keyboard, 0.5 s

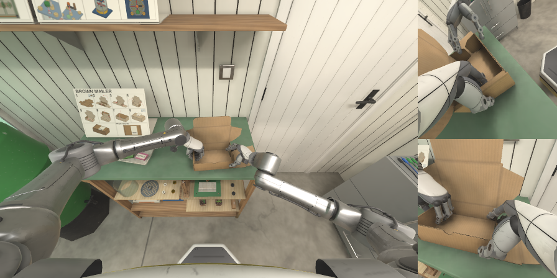R 110 637 430, -54 84 7, -1 -10 100, 81, tips 13 16 134, 25 111 135, 11 115 135, -12 116 131. L -81 667 457, -16 99 0, -99 -16 -5, 6, tips 17 -39 133, 25 -61 134, 6 -60 133, -12 -59 131. Base. Head 0 48. Camera 695, 0 74 67, 100 0 0

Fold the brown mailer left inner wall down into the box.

R> x1 L> r6 w1 x6 thumb 2 4 2 index 0 -1 0 middle 1 -1 1
